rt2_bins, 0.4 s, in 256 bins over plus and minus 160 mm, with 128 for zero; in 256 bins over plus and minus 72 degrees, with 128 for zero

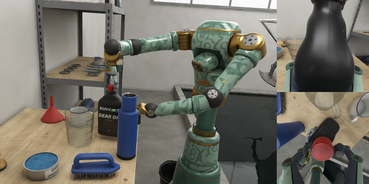R 463 -209 235, 0 2 -100, -21 -98 -2, 53, tips 0 -32 96, 0 32 96. L 460 -203 149, 57 -82 -5, -82 -57 0, 50, tips 0 30 97, 0 -30 98. Camera 1040 547 520, -67 -68 -30, -73 68 6

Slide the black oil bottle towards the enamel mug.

0 127 128 128 128 107 156 93 128 128 128 128 128 128 128 128 128 128 128 128 149 128 128 128 128 128 128
